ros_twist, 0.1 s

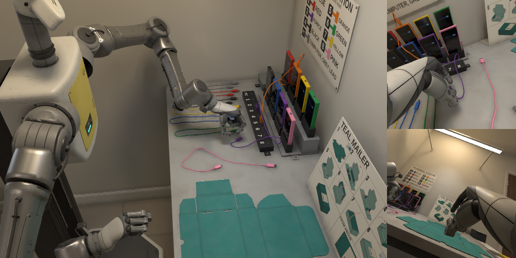R 280 -237 94, 84 31 -45, 47 -1 88, 9, tips 17 33 122, 18 68 124, 7 47 81, -11 44 71. L 606 176 51, 15 -27 -95, -98 -13 -12, 7, tips 17 -34 123, 18 -68 124, 7 -47 80, -11 -44 71. Base. Camera 398 -912 1025, 3 76 -65, 100 -8 -4

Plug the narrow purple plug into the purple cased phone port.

right_twist: {linear: {x: 0.000, y: 0.000, z: 0.000}, angular: {x: 0.00, y: 0.00, z: 0.00}}
right_gripper: {position: 0.009}
right_thumb: {thumb_x: 0.000, thumb_y: 0.000, thumb_z: 0.000}
right_index: {index_x: 0.000, index_y: 0.000, index_z: 0.000}
right_middle: {middle_x: 0.000, middle_y: 0.000, middle_z: 0.000}
right_ring: {ring_x: 0.000, ring_y: 0.000, ring_z: 0.000}
left_twist: {linear: {x: -0.001, y: -0.007, z: 0.017}, angular: {x: 0.19, y: -0.42, z: -1.05}}
left_gripper: {position: 0.007}
left_thumb: {thumb_x: 0.000, thumb_y: 0.000, thumb_z: 0.000}
left_index: {index_x: 0.000, index_y: 0.000, index_z: 0.000}
left_middle: {middle_x: 0.000, middle_y: 0.000, middle_z: 0.000}
left_ring: {ring_x: 0.000, ring_y: 0.000, ring_z: 0.000}
cmd_vel: {linear: {x: 0.000, y: 0.000}, angular: {z: 0.00}}
